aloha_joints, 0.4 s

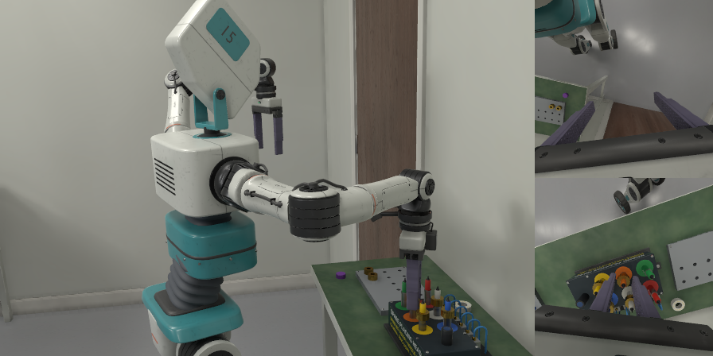R joints 58 97 -60 115 -87 87 -114, 328 -473 110, 0 1 -100, 74 67 1, 35. L joints -21 133 50 108 134 -95 46, 360 255 343, 0 0 -100, 0 100 0, 128. Torso joints 387. Base. Camera -417 -1294 652, 43 87 -23, 89 -45 -5
[-0.372, 2.314, 0.870, 1.880, 2.334, -1.655, 0.804, 1.00, 1.016, 1.698, -1.039, 2.005, -1.514, 1.521, -1.984, 0.27, 0.387, 0.000, 0.000, 0.000]

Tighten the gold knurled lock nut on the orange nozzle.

[-0.372, 2.314, 0.870, 1.879, 2.334, -1.655, 0.804, 1.00, 0.989, 1.704, -1.017, 2.010, -1.514, 1.512, -2.841, 0.27, 0.387, 0.000, 0.000, 0.000]
